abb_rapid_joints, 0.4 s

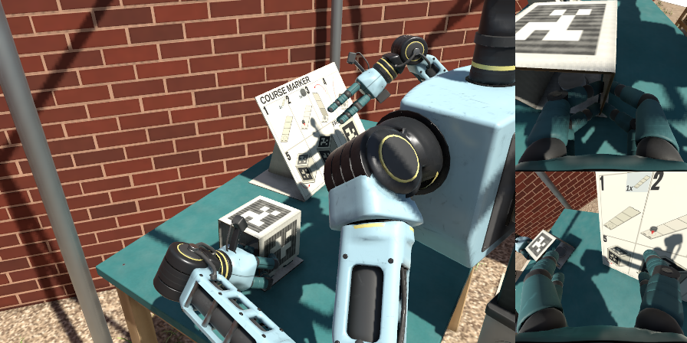R joints 29 42 -12 132 -103 84 -72, 440 -107 224, 37 68 -64, 66 -68 -33, 112, tips 19 -66 131, 19 66 131, -19 66 131, -19 -66 131. L joints -41 30 37 127 -78 90 -167, 279 264 53, 19 -82 -54, -97 -24 3, 0, tips 18 11 128, 19 -2 123, -19 -6 126, -19 6 126. Torso joints 642. Base. Camera -205 614 578, 72 -51 -47, -61 -79 -5
T_ROB_R: MoveAbsJ [28.7,41.6,-11.7,131.5,-103.0,84.4,-72.0], vmax, fine, tool0;
T_ROB_R: g_MoveTo 111.7;
T_ROB_R: Set_thumb [18.6,-65.8,131.2];
T_ROB_R: Set_index [18.6,65.7,131.2];
T_ROB_R: Set_middle [-18.6,65.7,131.2];
T_ROB_R: Set_ring [-18.6,-65.7,131.2];
T_ROB_L: MoveAbsJ [-41.0,30.4,37.2,126.9,-77.8,89.6,-167.2], vmax, fine, tool0;
T_ROB_L: g_MoveTo 0.0;
T_ROB_L: Set_thumb [18.3,11.1,127.6];
T_ROB_L: Set_index [18.6,-1.7,123.3];
T_ROB_L: Set_middle [-18.6,-6.2,125.8];
T_ROB_L: Set_ring [-18.6,6.2,125.8];
Set_torso [641.6];
Set_base [0.0,0.0,0.0];

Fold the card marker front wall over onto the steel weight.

T_ROB_L: MoveAbsJ [-39.2,32.4,35.2,124.7,-77.8,89.6,-165.2], vmax, fine, tool0;
T_ROB_L: Set_thumb [18.4,-6.1,119.3];
T_ROB_L: Set_index [18.6,25.1,97.4];
T_ROB_L: Set_middle [-18.6,22.9,102.9];
T_ROB_L: Set_ring [-18.6,-22.8,102.8];
Set_base [0.1,0.1,0.0];
